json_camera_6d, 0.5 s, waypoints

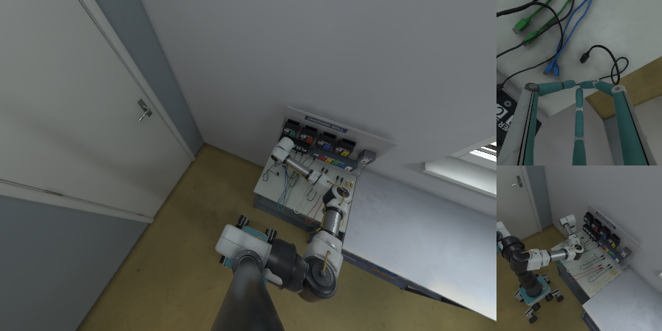R 208 -10 1199, 0 35 94, -100 0 0, 8, tips 0 -15 199, 7 4 200, -7 4 200. Base. Camera 1932, 0 -42 -91
{"arm": {"position": [0.208, -0.010, 1.199], "rotation": [0.003, 0.939, -0.345, -1.000, 0.005, 0.003], "gripper": 0.008, "thumb": [0.000, -0.015, 0.199], "index": [0.007, 0.004, 0.200], "middle": [-0.007, 0.004, 0.200]}, "base": [0.000, 0.000, 0.000]}

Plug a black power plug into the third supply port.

{"arm": {"position": [0.209, 0.007, 1.261], "rotation": [0.003, 0.938, -0.348, -1.000, 0.005, 0.006], "gripper": 0.000, "thumb": [0.000, -0.006, 0.198], "index": [0.003, 0.002, 0.198], "middle": [-0.003, 0.002, 0.198]}, "base": [0.000, 0.000, 0.000]}
